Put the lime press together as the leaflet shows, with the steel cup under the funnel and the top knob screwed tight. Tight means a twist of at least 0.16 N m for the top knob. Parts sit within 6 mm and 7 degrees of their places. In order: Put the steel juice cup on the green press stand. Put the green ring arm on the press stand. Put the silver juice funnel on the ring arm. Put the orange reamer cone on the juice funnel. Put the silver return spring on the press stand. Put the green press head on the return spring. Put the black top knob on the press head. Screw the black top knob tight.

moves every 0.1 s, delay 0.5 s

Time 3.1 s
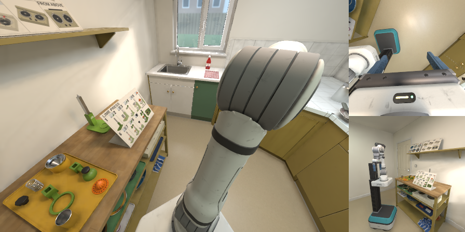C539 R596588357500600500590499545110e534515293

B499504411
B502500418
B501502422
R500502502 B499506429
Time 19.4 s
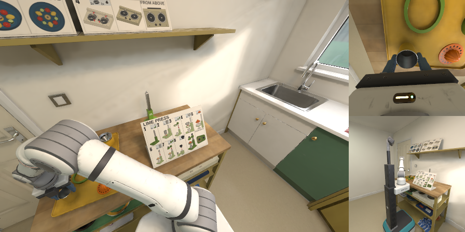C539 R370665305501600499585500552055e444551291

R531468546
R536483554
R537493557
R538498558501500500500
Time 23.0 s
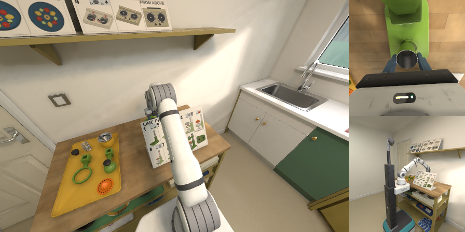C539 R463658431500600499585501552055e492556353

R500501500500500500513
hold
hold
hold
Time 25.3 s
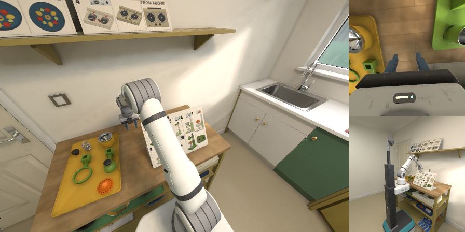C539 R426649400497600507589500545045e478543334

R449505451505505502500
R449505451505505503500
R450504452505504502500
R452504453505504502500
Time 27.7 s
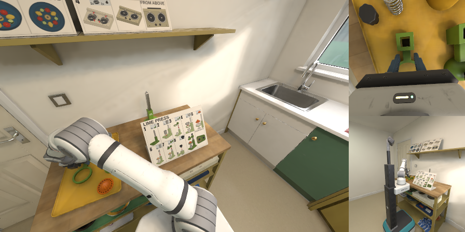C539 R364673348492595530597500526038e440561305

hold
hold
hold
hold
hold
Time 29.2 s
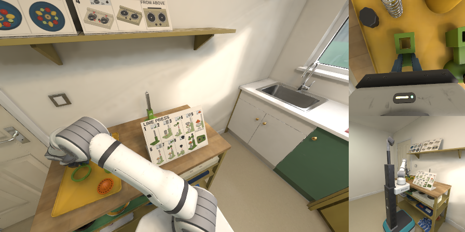C539 R365669350492595530596500526024e441561305

R539466544500497500500
R539466544501497500500
R539466543501496500500
R538466543500496499500
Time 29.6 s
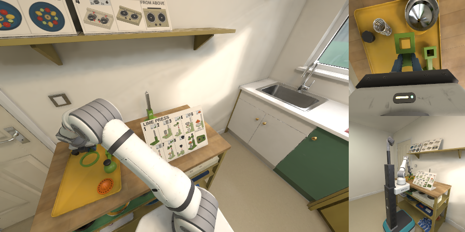C539 R378653364490595529595501531024e452549310

R539466544500496499500
R539467544501497500500
R539467543501497500500
R538466543500496500500
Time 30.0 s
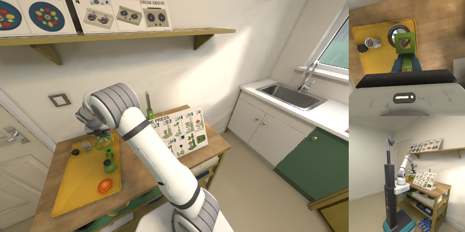C539 R392641380488595529594501535024e465540316

R538466544500496500500
R539466544501496500500
R539466543501496500500
R538467542501497500500
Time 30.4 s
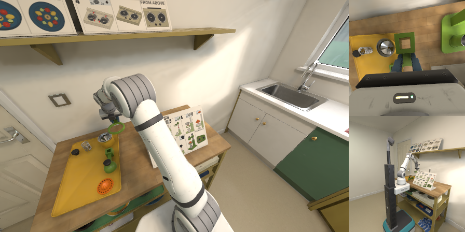C539 R409627400487595528591501541024e476536320

R536469541500497500500
R534472538500497499500
R528476530501497499500
R520482522501498500500
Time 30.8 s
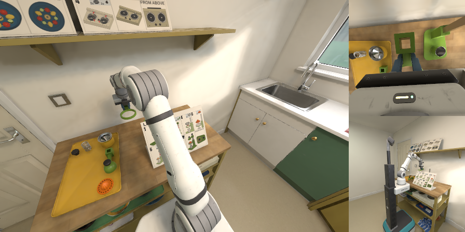C539 R425613417485595527589501546024e484534326

R510490511
hold
hold
hold
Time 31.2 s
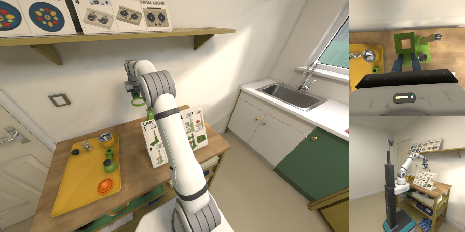C539 R439601433485595526586500550024e490537334

hold
R510499506
R520499512499500499500
R528500517
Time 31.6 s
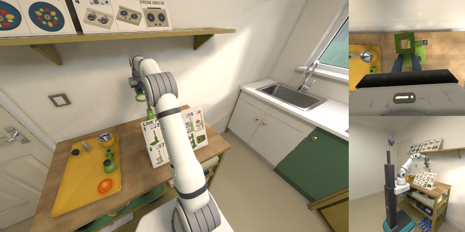C539 R443598438484595526586500551024e492540337

R527501517499500499500
R520503512
R513507508500500499500
R507513504
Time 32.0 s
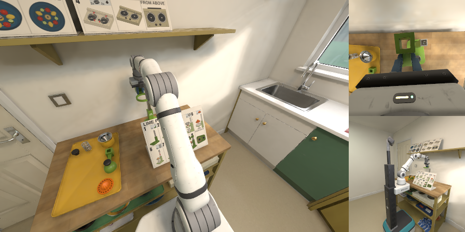C539 R444598438484595527586500551024e492540338

R503518501
R501526499
R500533499
R500541501
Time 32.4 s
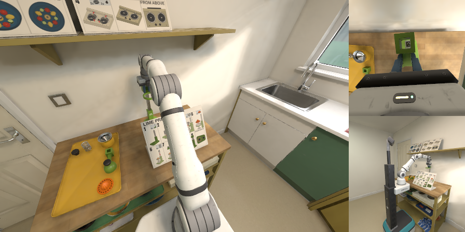C539 R455599445485596525586500552024e495543342

R500543500
R500543500
R500544500
R500542500
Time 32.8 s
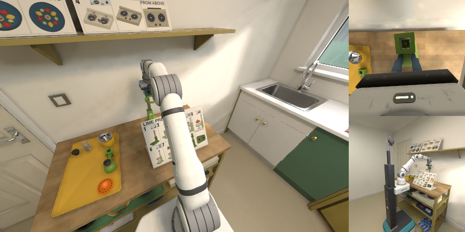C539 R456608446486596525586499551024e496543344

R500541500
R500533500
R500523500
R500511500
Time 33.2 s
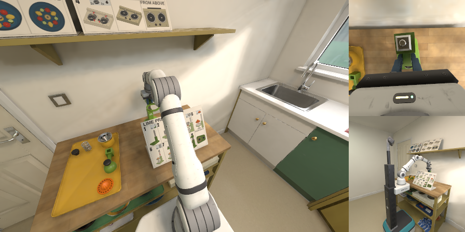C539 R456626445486596525586499552024e495546346

hold
hold
hold
R500499500500500500500
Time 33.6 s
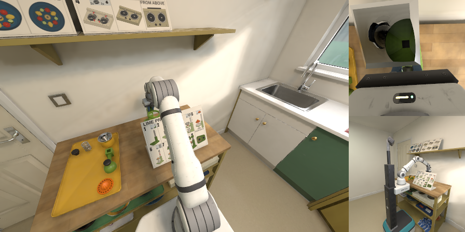C539 R456641445486596525586499552024e494550349

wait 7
R500500500500500500513
hold
hold
hold
hold
hold
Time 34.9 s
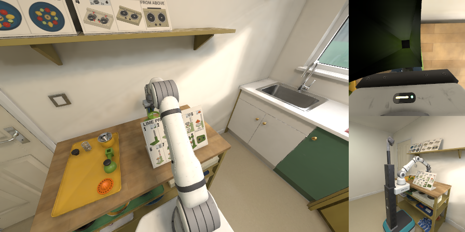C539 R456643445485596525586499552024e494551350

R501488495
R498478489499500499500
R482480479498500498500
R464494471496500498500
R451506466495500497500
R448510465495500497540
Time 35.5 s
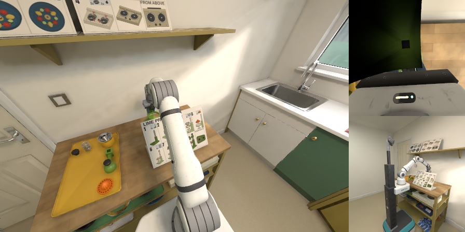C539 R456643446485596525586499552037e494551350

R448511464495500497540
R447511465495500497540
R447512465494500497540
R447512464494500498540
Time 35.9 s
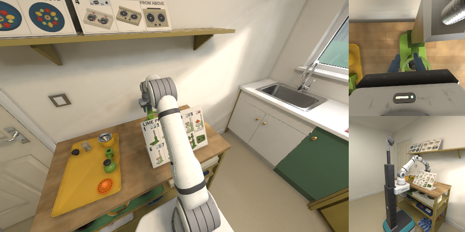C539 R449637438487597523586499552037e491547345

R448511464495500498540
R448511464495500498534
R448511465495500497500
R448511466495500497500
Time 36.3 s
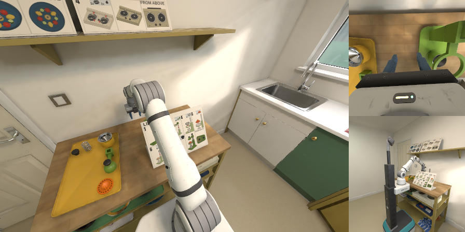C539 R428642424492598516586499551058e479549341

R450510467495500498500
R455510469495500498500
R464508475496500498500
R474506482497500499500
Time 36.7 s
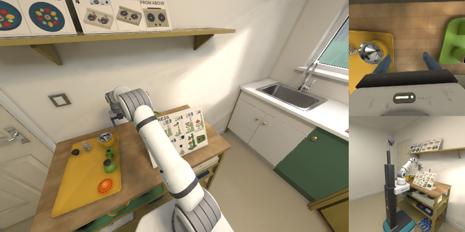C539 R409646412495599510586499551089e467556338

R486503490
hold
hold
hold
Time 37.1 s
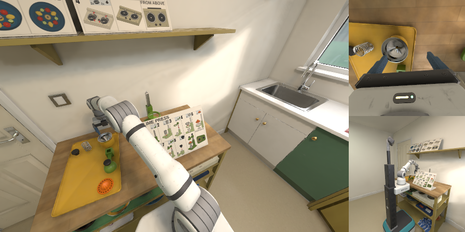C539 R389650398499600503586499551110e454567335

hold
R500512503
R500524506
R500529505500500501500
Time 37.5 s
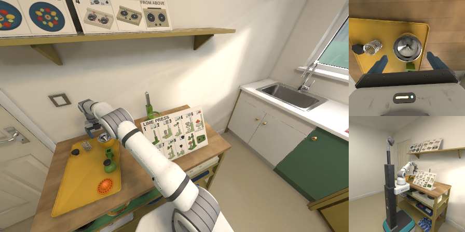C539 R379652392501600500586500551110e449573334

R500523503501500501500
R500512500
hold
hold
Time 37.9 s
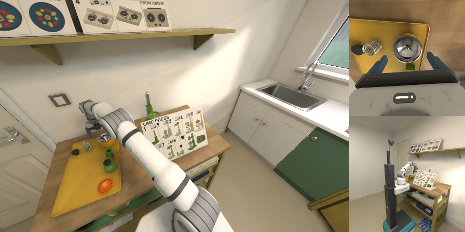C539 R379655392501600500586500551110e449574335

R501499499500500500479
hold
R500500500
hold
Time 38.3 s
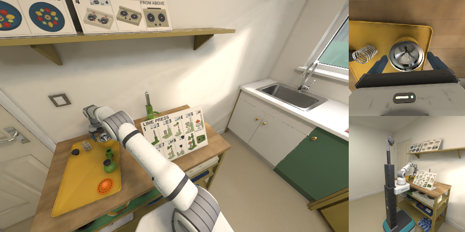C539 R379663393500600500586500551110e448578336

R500500500
hold
hold
hold
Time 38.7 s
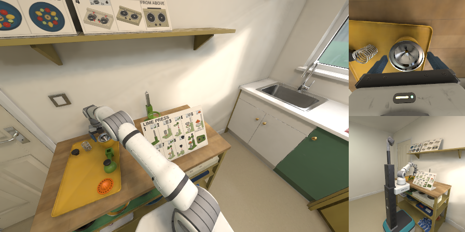C539 R379663393500600500586500551106e448578336

R500484500
R501468500
R507452502
R516448506
R534457515
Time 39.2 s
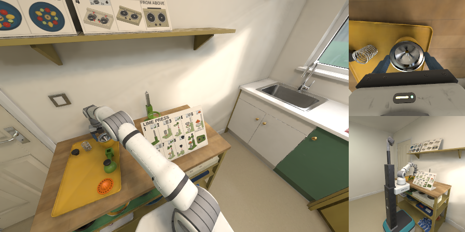C539 R379663393500600500586500551093e448578336

R551472522
R561482526
R562483526
R561483525
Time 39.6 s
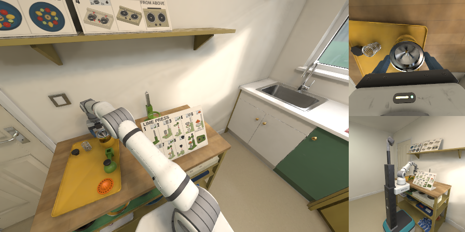C539 R380653394500600500586500551093e450573335

R562483525
R562483526
R561483526
R558483525
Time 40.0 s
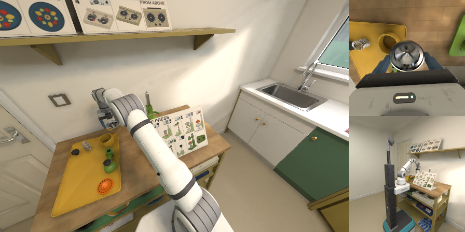C539 R401638403499600500586501551093e461559336

R554485523
R544488519
R533491514
R517495507
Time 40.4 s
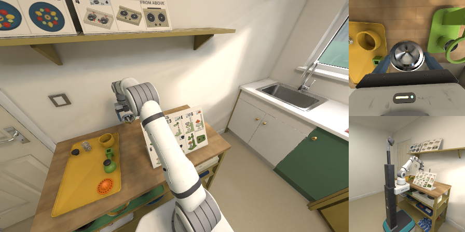C539 R426632413499600500586501551093e476549338

R506498502
hold
hold
R510500505501500500500
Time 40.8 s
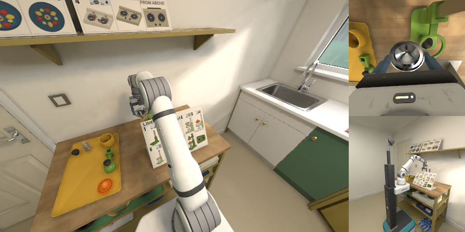C539 R446626421499600500586501551093e486545341

R520500511
R528501516501500501500
R528504517501500501500
R525511516
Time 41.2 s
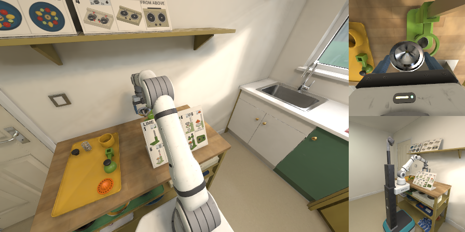C539 R449626423500600500586500551093e489544341

R521518513502499500500
R513526507
R505530502
R500526500
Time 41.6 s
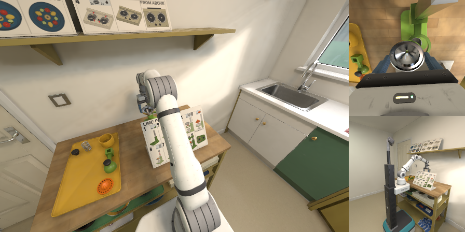C539 R457626427499600501586500551093e492544343

R500518500
R500508500
hold
hold
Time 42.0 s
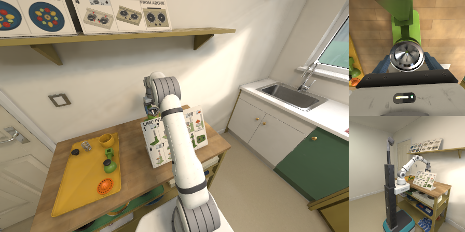C539 R464634432499600503585500552093e495546346

hold
R500501500500501500513
hold
hold
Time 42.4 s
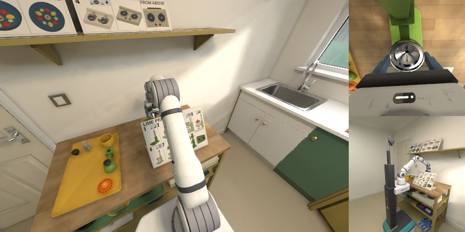C539 R464641432499600503585500552093e494549348

hold
hold
hold
hold
R497488493
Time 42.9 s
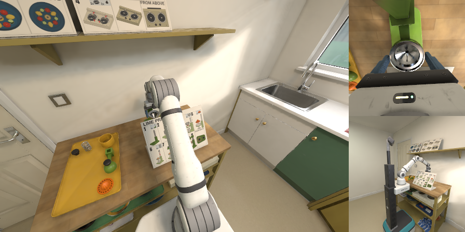C539 R464641432499600502586500551102e494549348

R491479485
R480480469
R471492456
R464499447
R463501443499500500460
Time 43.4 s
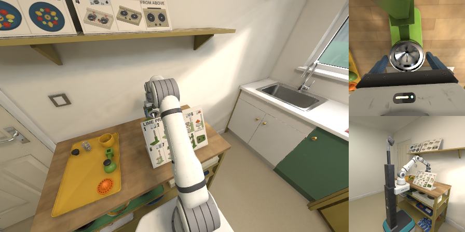C539 R464641432499600502586500551106e494549348

R465503441499500500460
R468507441499500500460
R471510440499500500464
R473512440
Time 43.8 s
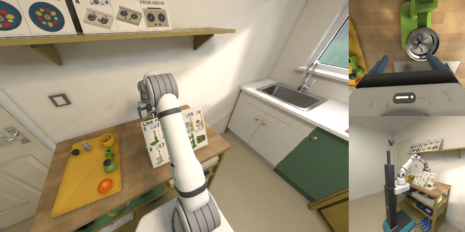C539 R455635418499600503586500551106e492541340

R474513439
R474514439
R474514439499500500500
R475514439
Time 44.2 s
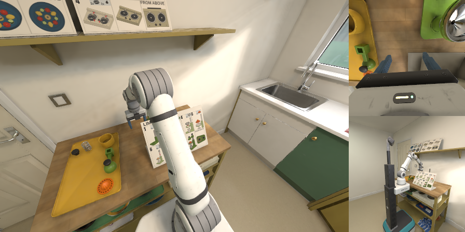C539 R441637395499600503586499551082e488534327

R475513439
R475514439498499500500
R474514439
R474514440
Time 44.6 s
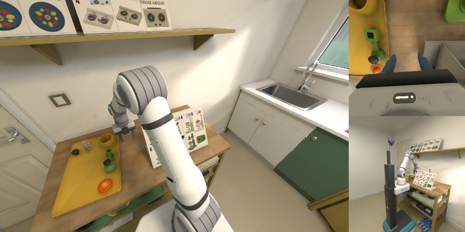C539 R430643370499600502586499551059e484529316

R476513442499500500500
R478512447
R482510457
R486508469499500500500
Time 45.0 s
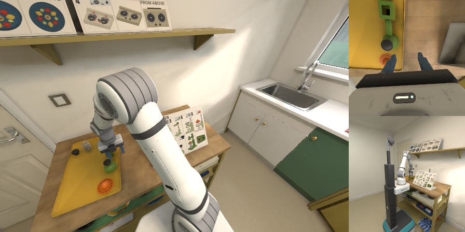C539 R422648348500600502586499552059e479528306

R493504483
R497501494
hold
hold
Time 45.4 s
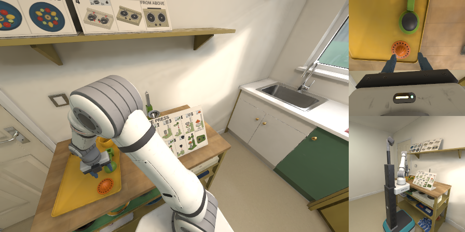C539 R411654323500600501585499552059e472528298

hold
R500513503
R500527505
R500538505
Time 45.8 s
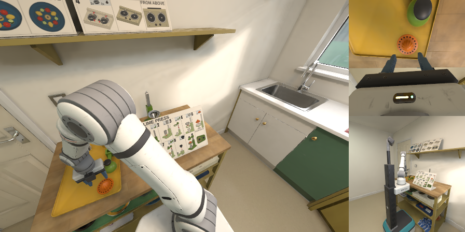C539 R408655317500600500585500552059e469529294

R500539503
R500533501
R500524500
R500513500
hold
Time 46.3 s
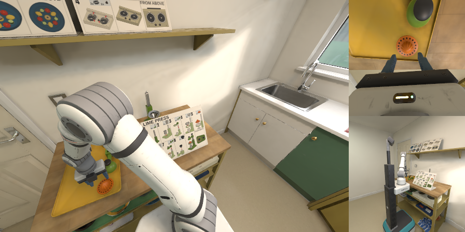C539 R408658317500600500585500552059e466532296

hold
R500499500500500500480
hold
hold
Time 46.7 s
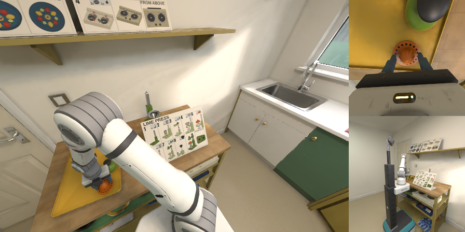C539 R408673318500600500585500552059e458539299

hold
hold
hold
hold
hold
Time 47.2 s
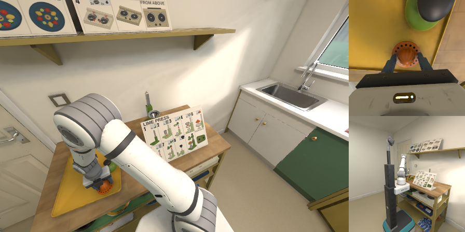C539 R408675318500600500585500552059e457539300

R500485501
R501469502
R503453508
R506447517
R510450533
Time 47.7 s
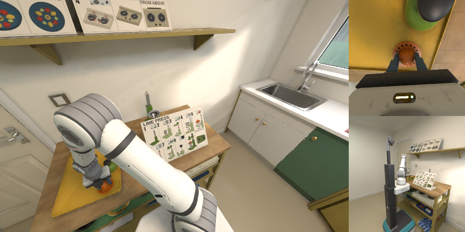C539 R408675318500600500585500552042e457539300

R515459545
R519472556
R520482561
R521488563
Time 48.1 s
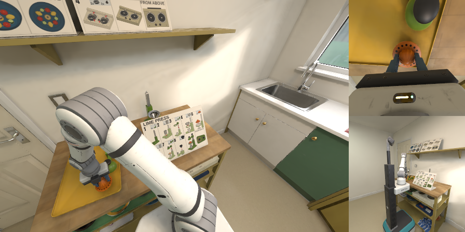C539 R408664320500600500585500552042e464534298

R521489563
R521489563
R521489564
R521489564501501500500
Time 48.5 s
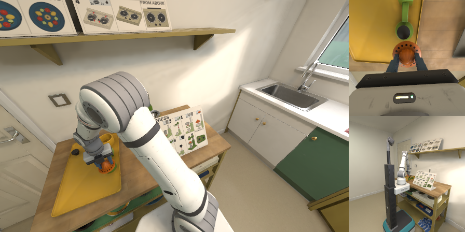C539 R413648333500600500585500552042e475528302

R521490563
R521489563
R521489563
R522490563
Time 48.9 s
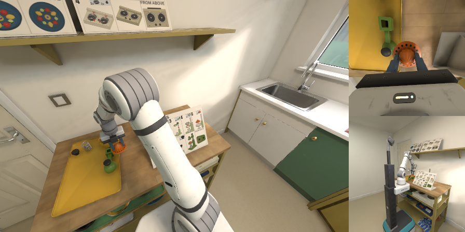C539 R422642362500600499585500552042e479529312

R524491561
R527492557
R530493549
R529495536
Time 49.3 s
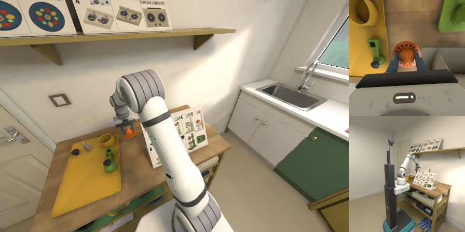C539 R431638387500600499586500551042e482534324

R524497523
R514499511
R505500504
hold
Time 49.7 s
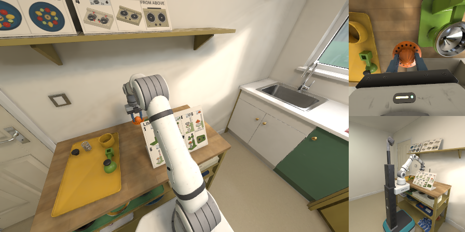C539 R441634412500600499586500551042e485542337

hold
hold
R511499506
R522499513501500500500
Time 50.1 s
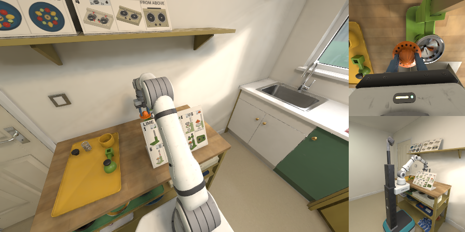C539 R450633423500600500586500551042e488546343

R529500517501500501500
R528501517
R522504513501500500500
R516508509
